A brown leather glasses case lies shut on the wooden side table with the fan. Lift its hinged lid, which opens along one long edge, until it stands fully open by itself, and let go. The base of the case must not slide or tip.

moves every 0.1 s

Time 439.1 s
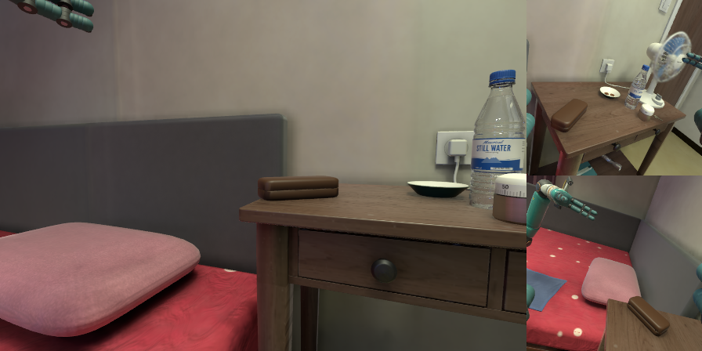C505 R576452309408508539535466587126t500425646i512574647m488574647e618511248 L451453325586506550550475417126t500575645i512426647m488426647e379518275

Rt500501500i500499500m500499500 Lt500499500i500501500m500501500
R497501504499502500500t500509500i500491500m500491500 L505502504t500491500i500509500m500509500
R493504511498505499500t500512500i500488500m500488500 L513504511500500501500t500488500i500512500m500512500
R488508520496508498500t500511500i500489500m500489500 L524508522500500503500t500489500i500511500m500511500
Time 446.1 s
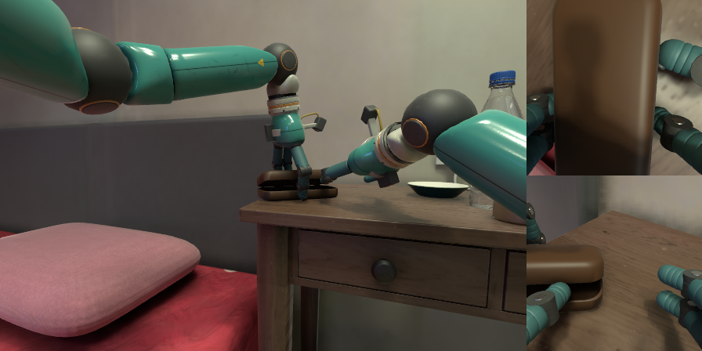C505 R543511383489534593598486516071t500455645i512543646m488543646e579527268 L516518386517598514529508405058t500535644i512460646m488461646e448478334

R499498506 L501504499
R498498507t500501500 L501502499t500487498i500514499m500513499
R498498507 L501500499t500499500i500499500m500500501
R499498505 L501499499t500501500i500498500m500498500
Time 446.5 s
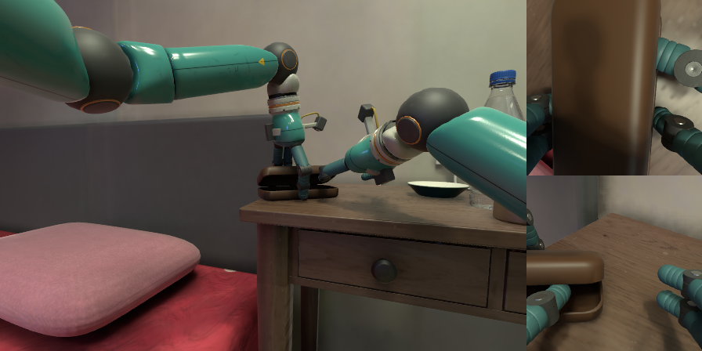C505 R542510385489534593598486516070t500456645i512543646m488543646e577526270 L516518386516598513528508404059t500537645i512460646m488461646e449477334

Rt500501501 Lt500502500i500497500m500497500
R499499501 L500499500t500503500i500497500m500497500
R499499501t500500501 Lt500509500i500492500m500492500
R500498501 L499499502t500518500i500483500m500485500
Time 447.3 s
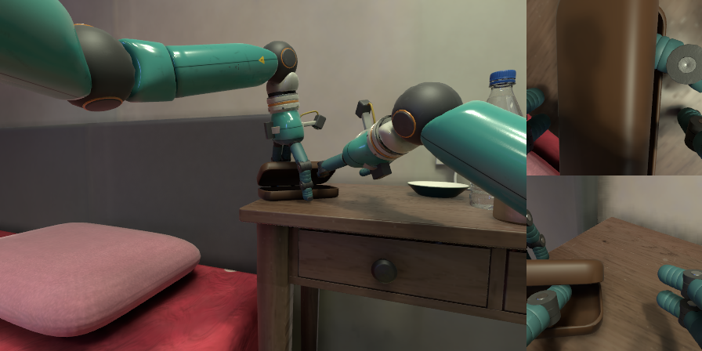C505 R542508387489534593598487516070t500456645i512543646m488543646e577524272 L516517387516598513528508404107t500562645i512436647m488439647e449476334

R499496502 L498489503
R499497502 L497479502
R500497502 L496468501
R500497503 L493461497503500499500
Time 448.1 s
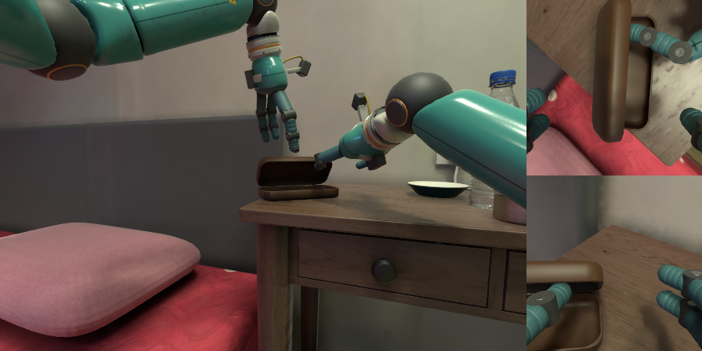C505 R541505390489534593598487516070t500456645i512543646m488543646e575520275 L507493383522593528531521407108t500563645i512438647m488438647e434468333

R497494510 L468487481516499493500
R497494510 L475493483514499494500
R497496509 L482497487512499495500
R498498506 L490499492508499496500
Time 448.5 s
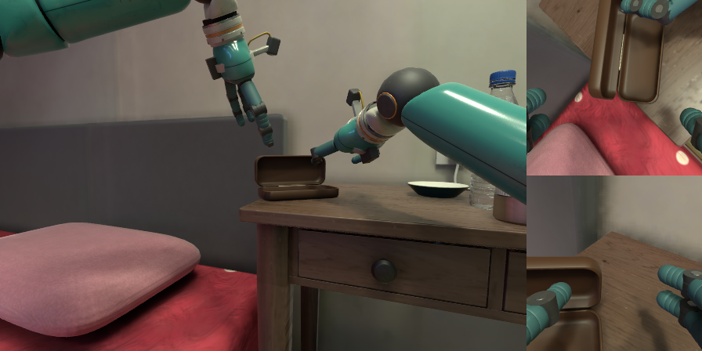C505 R540502394489534593598487516070t500456645i512543646m488543646e573517278 L496488377529582549535538415108t500563645i512438647m488438647e413468327

R499499503 L495500497504499498500
L499500500501500500500
R501500500
hold
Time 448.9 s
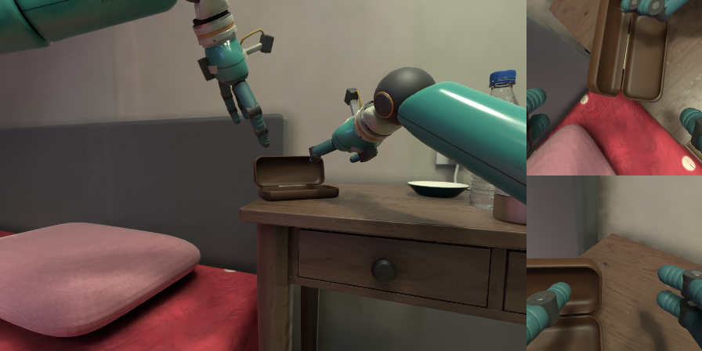C505 R539502395489534593598487517070t500456645i512543646m488543646e573516278 L494488376530580552536541416108t500563645i512438647m488438647e410468325

hold
R501499495
R502497489
R504492480495501499500e511500497
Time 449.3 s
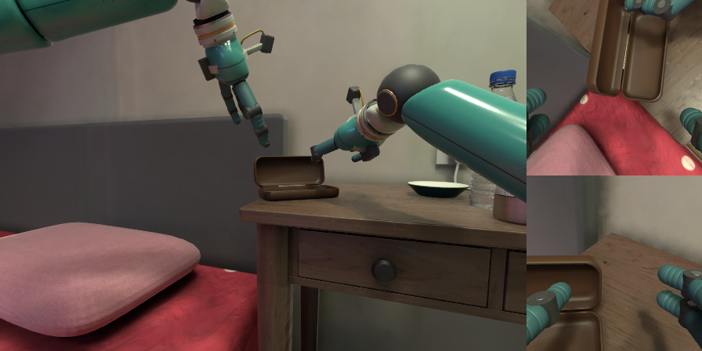C505 R540501392489534593598487516070t500456645i512543646m488543646e574517277 L494488376530580552536541416108t500563645i512438647m488438647e411468325

R505488471490501498500
R505482466487500498500
R506480464486500498500
R506480468487500498500
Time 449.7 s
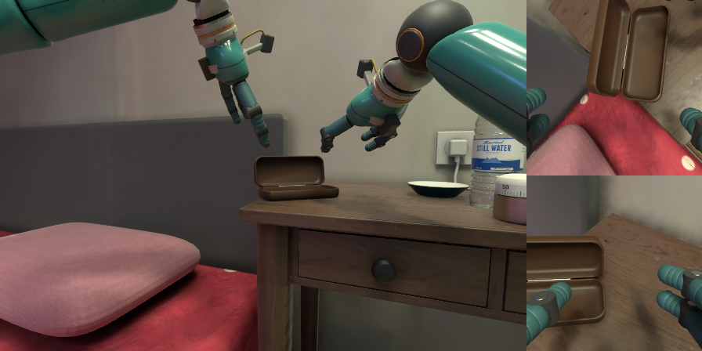C505 R542495378491549586598487518070t500456645i512543646m488543646e579514278 L494488376530580552536541416108t500563645i512438647m488438647e411468325

R504483474489500499500
R503488483492500499500
R502493491495500499500
R501497497
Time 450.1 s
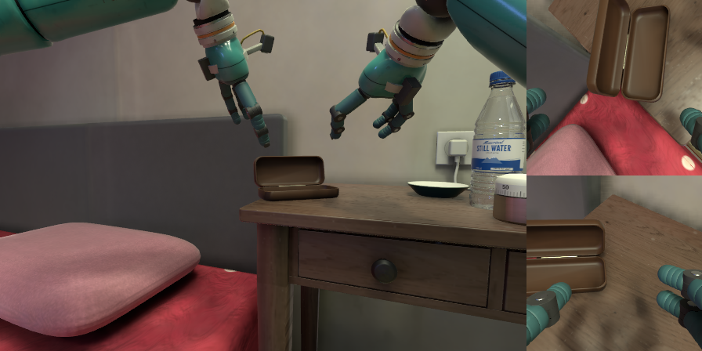C505 R544490370491559580597488519070t500456645i512543646m488543646e580509280 L494488376530580552536541416108t500563645i512438647m488438647e411468325

R500499499499500500500
R500500500
hold
hold
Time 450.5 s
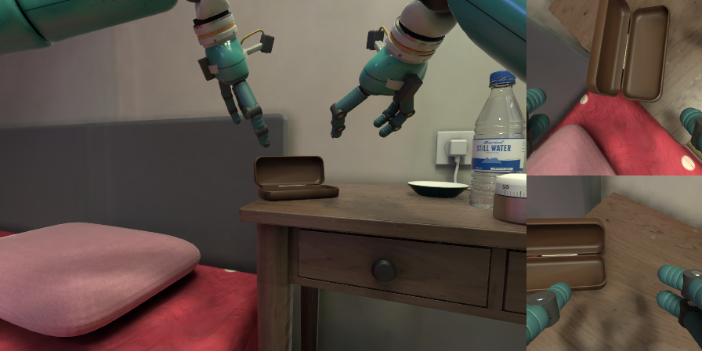C505 R544489369491560579597488519070t500456645i512543646m488543646e580508280 L494488376530580552536541416108t500563645i512438647m488438647e411468325

hold
hold
hold
hold
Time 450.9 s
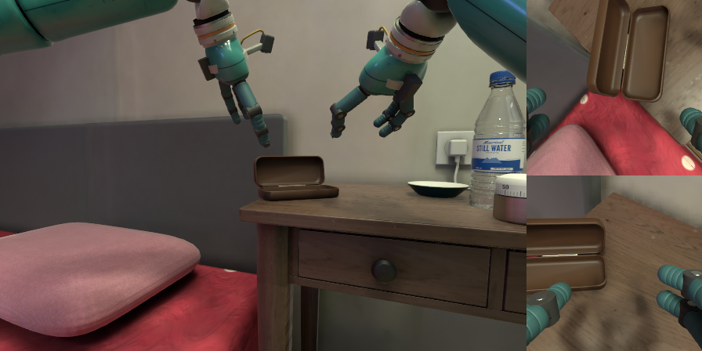C505 R544489369491560579597488519070t500456645i512543646m488543646e580508280 L494488376530580552536541416108t500563645i512438647m488438647e411468325

done
